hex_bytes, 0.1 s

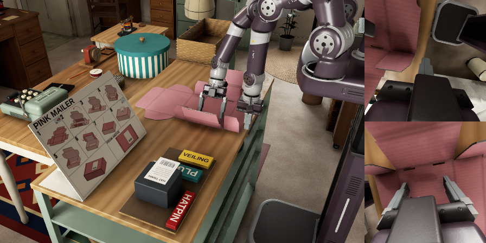R 123 798 1253, -17 91 -38, -92 0 40, 90. L 265 781 1131, -1 100 0, 92 1 -40, 0. Base. Camera 1689, 0 56 83, 100 0 0

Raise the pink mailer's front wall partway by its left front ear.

7EB8048388038107F80A08007BA841800800800FEC800800800
